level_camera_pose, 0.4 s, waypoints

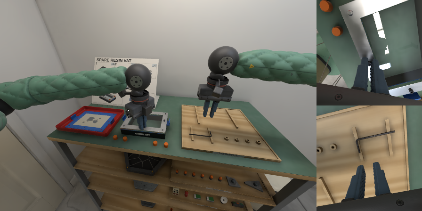R 209 277 394, 0 100 -1, -99 0 15, 16. L -68 325 377, 0 100 0, 65 0 76, 7. Base. Camera 379, 0 51 86, 100 0 0
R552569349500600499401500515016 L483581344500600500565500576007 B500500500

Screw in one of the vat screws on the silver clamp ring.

L483581344500600500600500498000
